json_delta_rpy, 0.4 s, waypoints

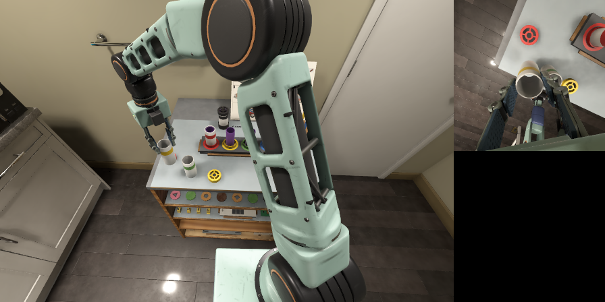R 425 366 200, 0 0 -100, 65 -76 0, 46. Base. Camera -3 137 685, 64 1 -77, 2 -100 0

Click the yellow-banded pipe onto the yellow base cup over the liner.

{"arm": {"position": {"x": 42.4, "y": -65.3, "z": 47.8}, "rotation": {"roll": -0.1, "pitch": 0.1, "yaw": 0.0}, "grip": 0.26}, "base": {"forward": 0.0, "left": 0.1, "turn_left": 0.0}}
